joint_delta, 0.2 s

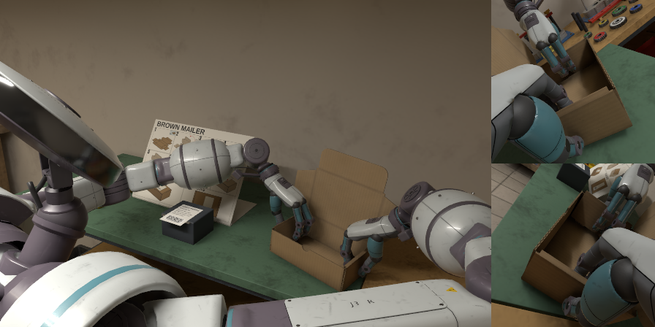R joints -38 125 67 86 136 -61 -68, 786 -276 874, 1 4 -100, 10 99 4, 3, tips 23 47 152, 30 71 153, 6 71 152. L joints 114 27 -70 79 108 -68 -45, 818 -53 889, -1 -14 -99, 3 99 -15, 22, tips 22 -45 152, 30 -85 154, 6 -89 153. Torso joints 281. Base. Camera -108 -528 1470, 77 53 -34, 58 -82 3

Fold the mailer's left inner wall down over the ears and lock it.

R496502499498500502497497t504524491i499482492m500493497 L500496500497501500499485t502480493i499508498m500502499
